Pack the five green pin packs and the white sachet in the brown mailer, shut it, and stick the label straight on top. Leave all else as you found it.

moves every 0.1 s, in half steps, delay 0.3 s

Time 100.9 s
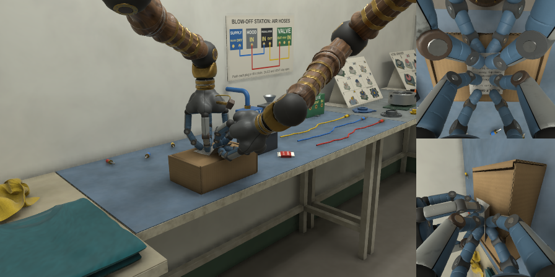C516 R508582515444550565470561427012t500484678i515501677m501515677r485498677e610507542 L496584529500600500493500400028t500524678i524501678m501476678r476500678e462475438

Ri500498500 Lm498498501r499499501
hold
Rm497499500 Lt500503501r498499501
Ri501501501m500501501r499500501 Lt500504502m498498502
Rt500499501i502501502m502502502r498501501 Lm497498502r498499502
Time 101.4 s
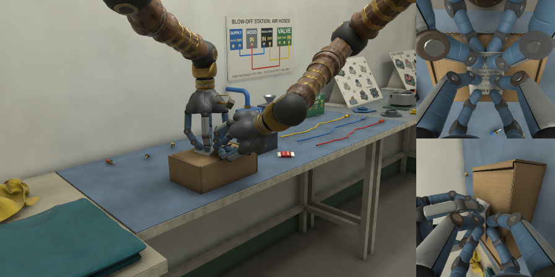C516 R508582515443550565470561427013t500483678i516499677m499516676r484498677e610507542 L496584529500600500493500400028t500524679i524500678m501476678r476500678e462475438

Rm502502502r498501501 Li503499501
Rt500499501m502502502 Lt500504502
R502498499t500499500i501500500 Lm497497502
R505498496
R509498490 Lt500504502i502499502
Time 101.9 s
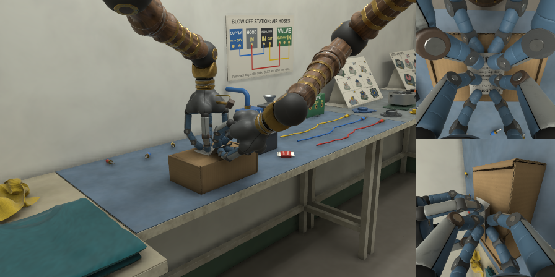C516 R508582514443550565470561427016t500482679i518500679m499518678r482499678e610507542 L496584529500600500493500400028t500524679i525500679m501476678r476501678e462475438

R511496485r499501501e497500497 Lm496496502r497498502
R513496484e497500497
R515496484e499502496
R515496484 Lt500505502
Lm498495502
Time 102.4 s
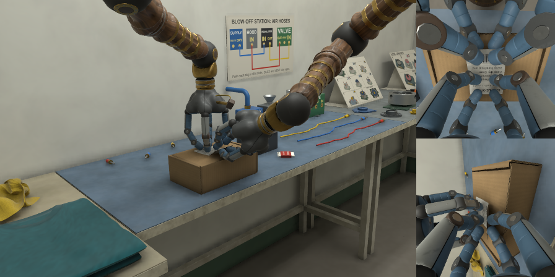C516 R510581512443550565470561427018t500481679i519499679m500518679r482500679e610507542 L496584529500600500493500400028t500524679i525500679m500476679r476501679e462475438

hold
R500500500 Lr496497502
Lm499495502
R504498494t500497500i503501500m500503499r497500499 L502518495
R530492471t500492500i508501500m500509499r492500499 L502506495
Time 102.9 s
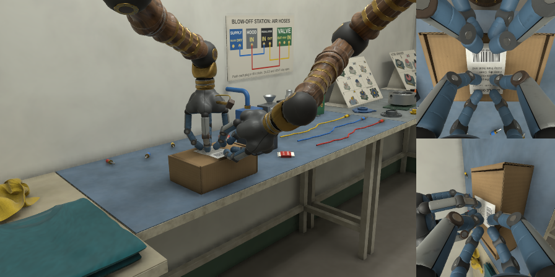C516 R512581510443550565470561427018t500481679i519499679m500518679r481500679e610508541 L496584529500600500493500400029t500524679i525500679m499476679r476501679e462475438

R558486454t500487500i514500500m500514500r486500500 L502492495i503500501m500495502
R581484477t500484501i517500501m500518501r483500501 L502482495
R596484515t500487500i514500501m500514501r486500501 L509474490t500498499i500501499m501499500r499500500
R599480541497502499500t500492500 L530482467t500497499i498501499m501503499r502502499e490486491
R594474554493502492500i504500500m500504500 L548494447t500496498e488492485
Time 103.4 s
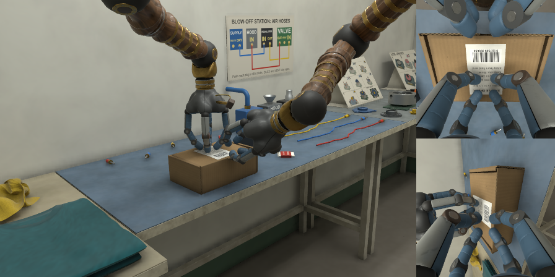C516 R523578504443551565470561426043t500468679i531500678m500531678r469500679e614509542 L496583528500600500493500400037t500529681i527499680m499472680r473498680e461474437

R580462564487502483500 L539508455t500498499m501503499e494504490
R569450570481504477500 L517520476
R561442571477504474500e589374549 L503526492r501500499
R558442568477502473500 L501524497
R549450556478502476500 L501518497
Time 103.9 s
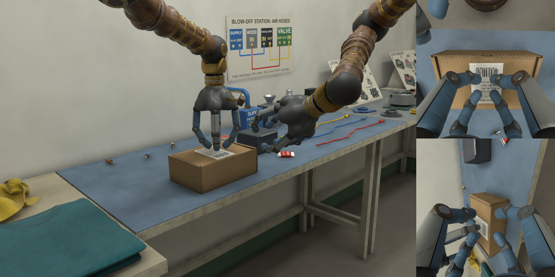C516 R545571517448560561475557422059t500461679i539500679m500539679r461500679e638489556 L504582520500600500493500400031t500525679i525500679m500475679r474500679e458473434

R538460543483502483500 L502518493
R519478523492502490500 L500518494r499499501
R505492507 Lm500498501
hold
Lr499499502
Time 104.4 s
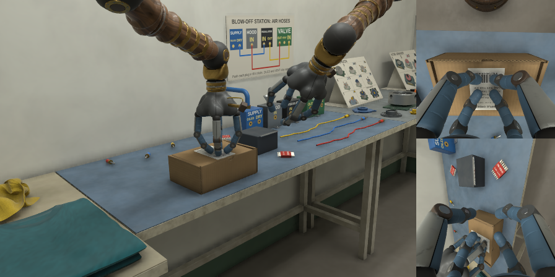C516 R559559532463579549483546413060t500460679i539500679m500540679r461500679e655462562 L504585520500600501493501400029t500525678i524500679m500476678r476500678e459474434

Lm500498502
R499500498 Lt500500501i501499500
hold
Lr498499502
Lm499497502
L500516496t500501500i500501500r497499502
L500504496
